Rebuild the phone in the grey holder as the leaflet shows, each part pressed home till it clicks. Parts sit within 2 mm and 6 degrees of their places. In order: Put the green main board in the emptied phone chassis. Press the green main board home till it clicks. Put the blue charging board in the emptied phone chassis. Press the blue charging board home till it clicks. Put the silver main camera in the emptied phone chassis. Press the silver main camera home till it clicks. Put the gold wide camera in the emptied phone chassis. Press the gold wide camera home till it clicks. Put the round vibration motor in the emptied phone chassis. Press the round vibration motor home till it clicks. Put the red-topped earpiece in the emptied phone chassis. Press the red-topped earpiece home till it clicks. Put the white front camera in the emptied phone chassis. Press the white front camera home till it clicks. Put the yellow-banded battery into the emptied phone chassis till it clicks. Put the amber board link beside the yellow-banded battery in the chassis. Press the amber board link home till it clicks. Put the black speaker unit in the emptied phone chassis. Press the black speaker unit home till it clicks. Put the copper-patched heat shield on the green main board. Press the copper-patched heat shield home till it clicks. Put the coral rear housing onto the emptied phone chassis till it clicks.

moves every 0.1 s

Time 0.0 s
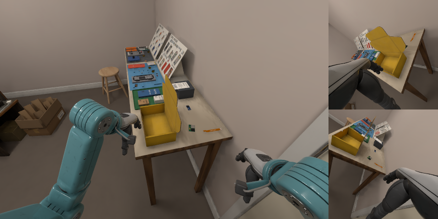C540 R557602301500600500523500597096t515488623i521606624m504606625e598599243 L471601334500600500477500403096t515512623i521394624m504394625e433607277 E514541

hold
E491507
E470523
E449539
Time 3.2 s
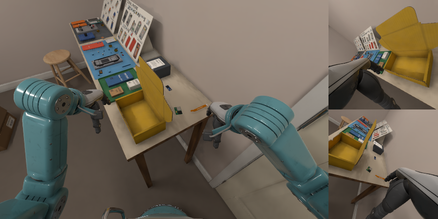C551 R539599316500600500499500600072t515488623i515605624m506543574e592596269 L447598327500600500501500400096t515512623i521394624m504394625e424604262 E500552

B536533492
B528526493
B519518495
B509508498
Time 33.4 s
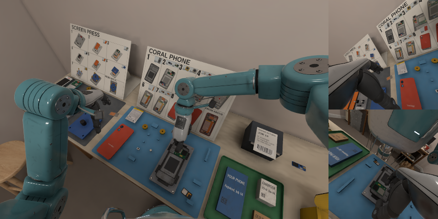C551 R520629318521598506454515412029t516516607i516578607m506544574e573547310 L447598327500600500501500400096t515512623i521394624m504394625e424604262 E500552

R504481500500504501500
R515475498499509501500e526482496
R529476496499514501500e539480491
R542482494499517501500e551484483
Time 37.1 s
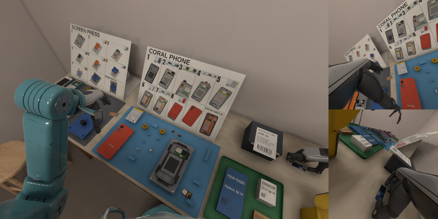C551 R634646301497600493412501548029t516516607i516578607m506544574e633548253 L447598327500600500501500400096t515512623i521394624m504394625e424604262 E500552

hold
hold
hold
Rt500502500i500497501
Rt501505500i501495501
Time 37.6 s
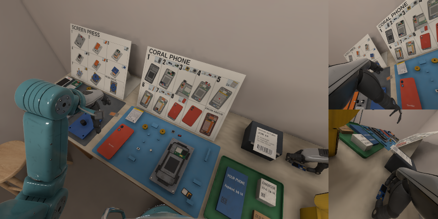C551 R634646301497600493413501548028t516517607i516577607m506544574e634548253 L447598327500600500501500400096t515512623i521394624m504394625e424604262 E500552

R500501500
Rt501505500i501495500
Rt500502499i500498499m500500499
Rt499503499i500496499m500500497
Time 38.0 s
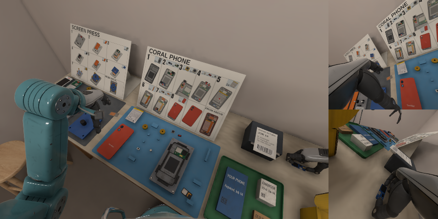C551 R634646301497600493413501548026t517518607i516576608m506544574e634548253 L447598327500600500501500400096t515512623i521394624m504394625e424604262 E500552

hold
Rt500504499m500500497
Rm500500497
hold
Rm500500497
hold
R500498500m500500497
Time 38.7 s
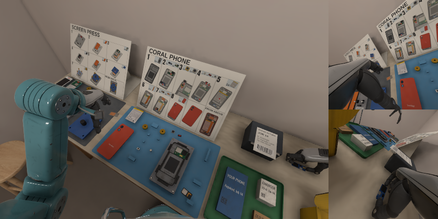C551 R634646301497600493413501548026t516518607i516576607m506544568e633548253 L447598327500600500501500400096t515512623i521394624m504394625e424604262 E500552

R500492500
R500483501500500501500m500500497
R499477500
R497471501
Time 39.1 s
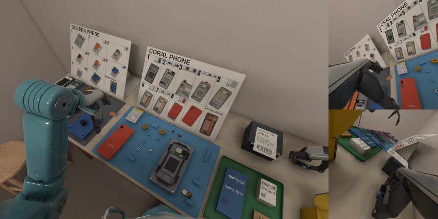C551 R634640301496600493412500548026t516518607i516576608m506544565e635545250 L447598327500600500501500400096t515512623i521394624m504394625e424604262 E500552

R495466502
R488462504
R479461508
R468466512
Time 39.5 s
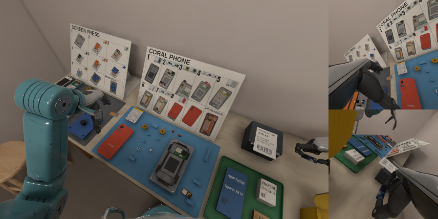C551 R629625303497600493412501548026t516518607i516576608m506544564e636539241 L447598327500600500501500400096t515512623i521394624m504394625e424604262 E500552

R457476515
R450486517
R447493517
R446498515
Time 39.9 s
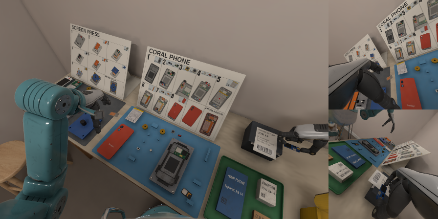C551 R609618309497600493412501548026t516518607i516576608m506544564e636538241 L447598327500600500501500400096t515512623i521394624m504394625e424604262 E500552

R445500512
R444500507500500500500
R443500502
R444500497
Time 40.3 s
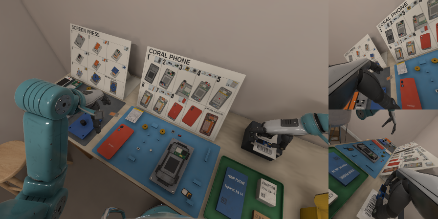C551 R586618312497600492412501548026t516518607i516576608m506544564e636540247 L447598327500600500501500400096t515512623i521394624m504394625e424604262 E500552

R445499493
R445499489
R445500486
R445500484
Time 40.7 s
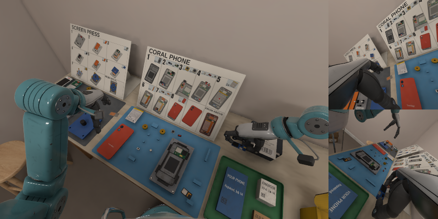C551 R563618308497600493412501548026t516518607i516576608m506544564e634544255 L447598327500600500501500400096t515512623i521394624m504394625e424604262 E500552

R446500484e489511530
R446500485e486514534
R446499486500500500500
R446500485
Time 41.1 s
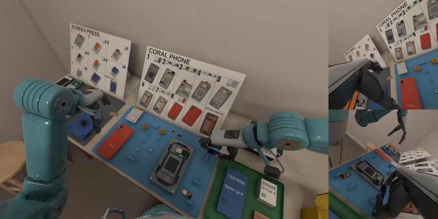C551 R540617301497600492412501548026t516518607i516576608m506544564e628549268 L447598327500600500501500400096t515512623i521394624m504394625e424604262 E500552

R446500485
R446501484
R446503485
R448509485
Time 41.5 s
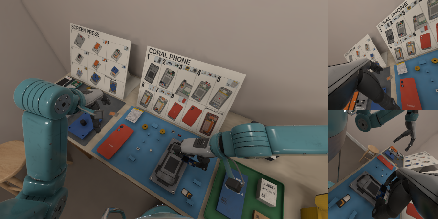C551 R518618294497600492412501548026t516518607i516576608m506544564e613562284 L447598327500600500501500400096t515512623i521394624m504394625e424604262 E500552

R452519486
R461530489e461531511
R473539492
R485539495
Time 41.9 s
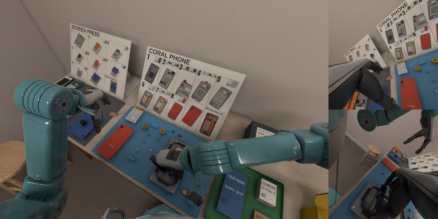C551 R501629289497600492412501548026t516518607i516576608m506544564e597576289 L447598327500600500501500400096t515512623i521394624m504394625e424604262 E500552

R494531497
R499519499
R501508500500499500500
hold
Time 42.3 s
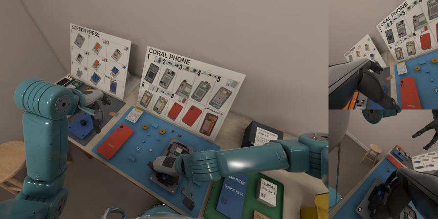C551 R499638288497600492412501548026t516518607i516576608m506544564e595580287 L447598327500600500501500400096t515512623i521394624m504394625e424604262 E500552

hold
R500500500
hold
R500502501497500502500
R501504501495500503500
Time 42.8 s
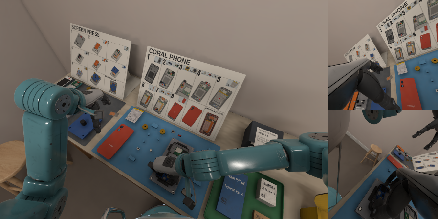C551 R499639288496599491412501547026t516518607i516576608m506544564e595580287 L447598327500600500501500400096t515512623i521394624m504394625e424604262 E500552

R501504502496500502500
R500504501498500501500
R500503500
R500502499
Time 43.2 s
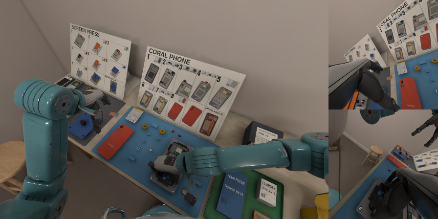C551 R499640289494599487412501547026t516518607i516576608m506544564e596580286 L447598327500600500501500400096t515512623i521394624m504394625e424604262 E500552

hold
hold
R501501500
Rt499503499i501495498m500501500
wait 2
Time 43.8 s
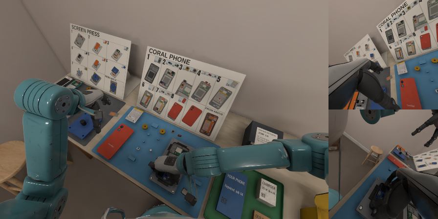C551 R500640289494599487412501547027t516518607i516576607m506545564e596580286 L447598327500600500501500400096t515512623i521394624m504394625e424604262 E500552

hold
hold
R501501500
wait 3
R500501500499500500500t500502500i500498500
R500500500t501500500i500499500
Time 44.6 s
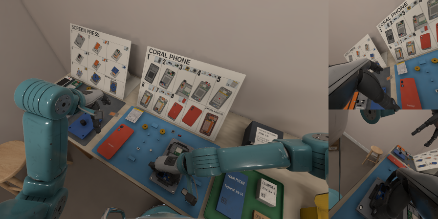C551 R500641289494599486412501547027t516518607i516576607m506545564e596580286 L447598327500600500501500400096t515512623i521394624m504394625e424604262 E500552

R501496500498500499500t500499500i500501500
R502492499498500498500t499498500i500502500
R506489496497500496500t499497501i499503501
R511489492495500494500t499493508i499507509m500499504
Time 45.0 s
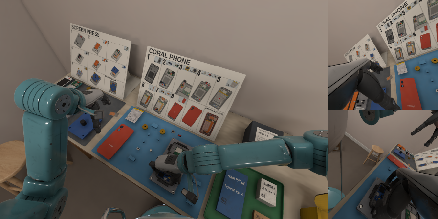C551 R501638288497599484412505547030t515516607i516577607m506545564e596578288 L447598327500600500501500400096t515512623i521394624m504394625e424604262 E500552

R514492492495500493500m500500506
R513497492496499494500i500505506m500500506
R508499495498499496500t500498503m500500506
R503500498499500498500t500499501
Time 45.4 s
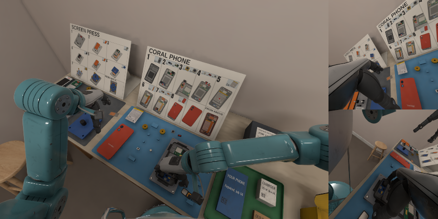C551 R506636285505598478413515546039t515510615i515584616m506544571e598575289 L447598327500600500501500400096t515512623i521394624m504394625e424604262 E500552

hold
Rm500500501
hold
R500498500t500496505i499505508
R500494500t500490509i500510510e500495504
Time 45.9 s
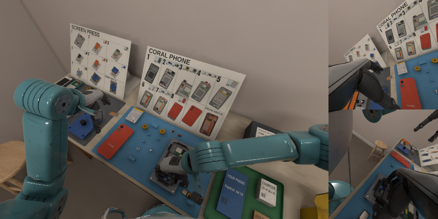C551 R506636284506597478413516546041t515509616i515586618m506544574e598575289 L447598327500600500501500400096t515512623i521394624m504394625e424604262 E500552

R502492499502500500500t498485508i500512508
R506493496506499500500t498484503i501512501
R509496494508499500500t502489500i500510498
R506499496t501493499i500507498
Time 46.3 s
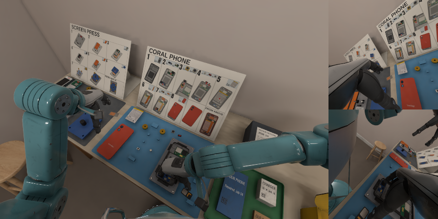C551 R509633283506599485412512547067t514491624i515602625m506544574e600574288 L447598327500600500501500400096t515512623i521394624m504394625e424604262 E500552

R502500499502500499500t501497499
hold
hold
hold
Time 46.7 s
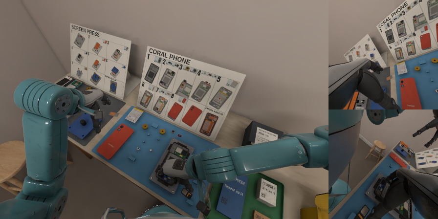C551 R509633283506599487412512547072t515488623i515606624m506544574e600574288 L447598327500600500501500400096t515512623i521394624m504394625e424604262 E500552

R502501499501500500500
R507506496505499500500
R512511493509499500500
R510510494507499500500
